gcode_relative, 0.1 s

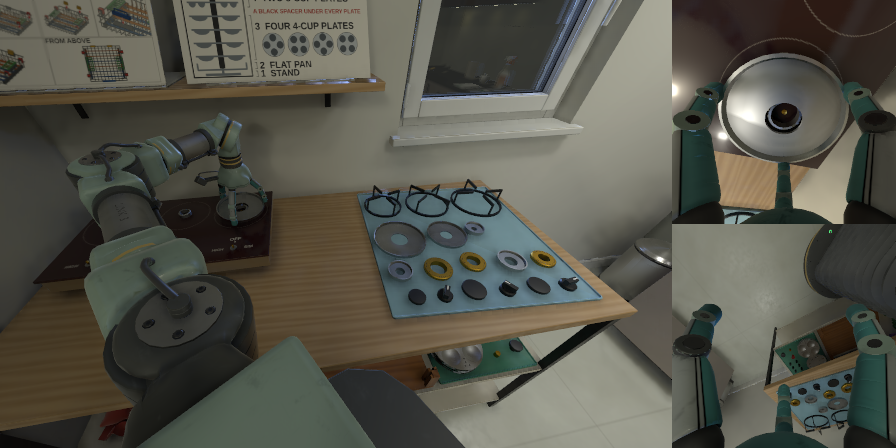R 346 -318 304, 0 0 -100, 0 100 0, 142, tips 0 -82 147, 71 41 147, -71 41 147. L 250 757 98, -3 12 -99, -37 92 12, 137, tips 0 77 148, 67 -39 148, -66 -38 148. Base. Head 50 40. Camera 78 67 559, 49 59 -65, 77 -64 0

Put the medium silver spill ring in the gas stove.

T2 G91 G1 X-0.5 Y1.7 Z-0.3 A0.0 B0.0 C0.0 S123.1
